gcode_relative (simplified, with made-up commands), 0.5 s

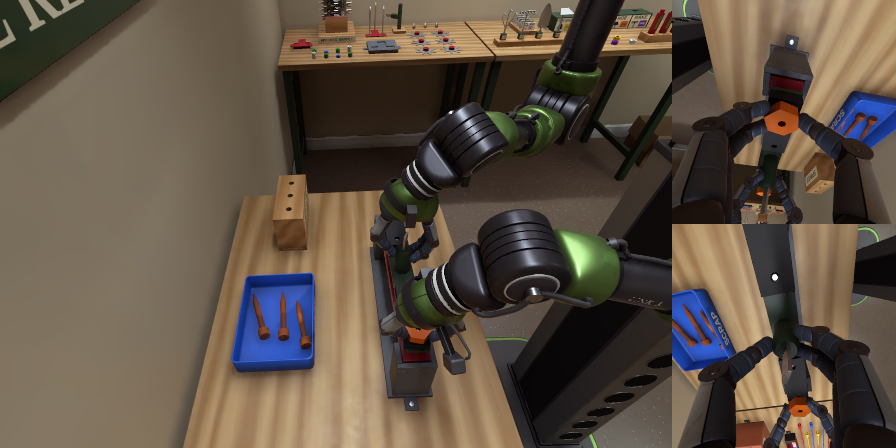R 406 16 190, -1 0 -100, -100 7 1, 20, tips 0 -18 144, 12 18 146, -12 19 146. L 403 164 175, 0 -24 -97, 99 11 -3, 27, tips 0 21 144, 12 -23 146, -12 -23 146. Base. Camera 513 455 684, 2 -72 -69, -100 1 -3

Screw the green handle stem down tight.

T1 G91 G1 X-0.9 Y-2.0 Z-0.2 A-0.1 B-0.4 C-39.1 S2.6
T1 M100 (thumb) 0.0 -1.8 1.8
T1 M100 (index) 0.0 2.2 1.6
T1 M100 (middle) 0.0 1.5 1.4
T2 G91 G1 X0.0 Y0.0 Z0.0 A0.0 B0.0 C0.0 S11.9
